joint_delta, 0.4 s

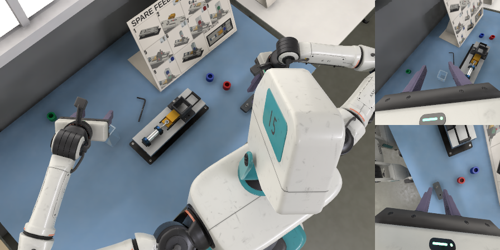R joints 94 78 -90 132 -83 83 -20, 337 -263 95, 5 17 -98, 96 -27 0, 36. L joints 107 76 -91 122 -87 62 13, 491 241 218, 52 -37 -77, -58 -82 0, 72. Torso joints 305. Base. Camera 0 277 1197, 30 -24 -92, -53 -85 4

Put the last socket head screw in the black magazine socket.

R475496487502470476503500 B500500500
